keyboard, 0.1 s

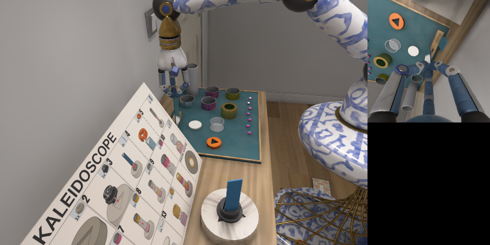R -50 375 646, -1 100 0, -93 -1 37, 0, tips 0 -10 146, 6 4 146, -6 4 146. Base. Camera 1364, -3 61 79, 100 5 0

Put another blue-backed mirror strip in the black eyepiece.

> d14 r2 s10 e6
